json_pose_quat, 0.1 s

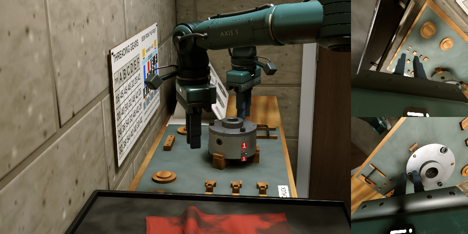R 435 -47 131, 0 -1 -100, 43 90 -1, 18. L 527 280 169, 0 0 -100, 36 -93 0, 21. Base. Camera 406 1196 505, 16 -94 -30, -99 -16 -3
{"right": {"position": [0.435, -0.047, 0.131], "rotation": [0.001, 0.221, 0.975, -0.006], "gripper": 0.018}, "left": {"position": [0.527, 0.280, 0.169], "rotation": [0.002, -0.983, -0.181, 0.000], "gripper": 0.021}, "base": [0.000, 0.000, 0.000]}

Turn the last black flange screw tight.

{"right": {"position": [0.435, -0.047, 0.130], "rotation": [-0.001, -0.039, 0.999, -0.003]}, "left": {"position": [0.527, 0.280, 0.168]}}
